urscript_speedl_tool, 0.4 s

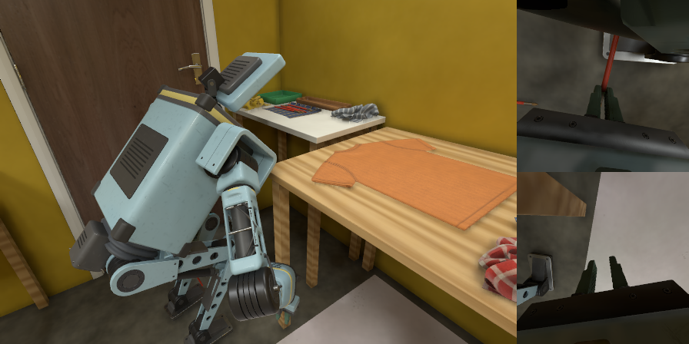R 33 905 634, 0 100 1, 85 0 -52, 24. L -409 1009 1019, 3 100 -7, -84 -1 -55, 8. Base. Camera 1127, -3 44 90, 100 6 0

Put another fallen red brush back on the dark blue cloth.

speedl(in_tool([0.000, 0.000, 0.000, 0.00, 0.00, 0.00]), a=5) # right
rq_move(199) # right
speedl(in_tool([-0.003, 0.001, -0.011, 0.00, 0.00, 0.00]), a=5) # left
rq_move(240) # left
set_base([0.000, 0.000, 0.000])
